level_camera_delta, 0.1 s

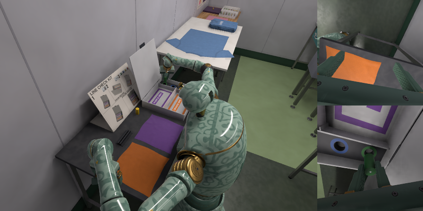R 108 876 1339, -3 96 27, -99 -1 -10, 23. L -176 808 416, 2 100 -1, -94 2 35, 110. Base. Camera 1765, 4 66 75, 100 -6 0

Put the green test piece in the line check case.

R500504501500500500477 L500500500 B500500500
